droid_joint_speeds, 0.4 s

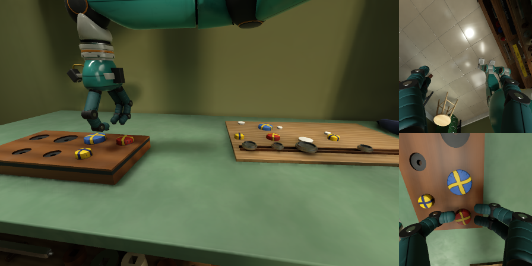R joints 101 48 -72 77 88 -88 100, 590 -139 72, 1 0 -100, 66 -75 1, 30, tips 0 -25 130, 12 22 131, -12 21 131. L joints -43 96 101 119 -61 115 -48, 272 425 312, 0 1 -100, 12 -99 -1, 126, tips 0 75 145, 12 -74 147, -12 -74 147. Torso joints 411. Base. Head -40 21. Camera 171 -60 199, 71 -60 -36, -64 -77 0

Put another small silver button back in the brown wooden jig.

[-0.27, 0.70, 0.12, 0.82, 0.04, 0.05, 0.10, 0.79, 0.000, 0.004, 0.000, 0.000, -0.007, -0.001, 0.000, -0.005, 0.000, 0.00, 0.00, 0.00, 0.00, 0.00, 0.00, 0.00, 0.00, 0.000, 0.000, 0.000, 0.000, 0.000, 0.000, 0.000, 0.000, 0.000, 0.000, 0.000, 0.000, 0.000, 0.00, 0.00]
